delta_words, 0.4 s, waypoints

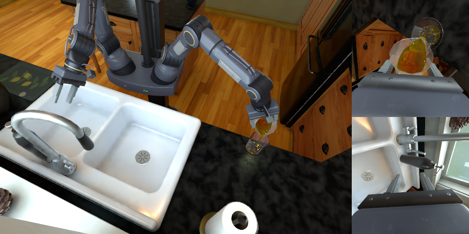R -424 533 468, -43 67 -60, -30 -74 -61, 53. L 397 653 453, 43 90 -4, -90 43 1, 79. Camera 779, 2 81 59, 100 -2 0

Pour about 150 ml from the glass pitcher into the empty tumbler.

R right 0 open 1 L left 1 up 4 near 1 tipaway 3 tipright 1 close 10
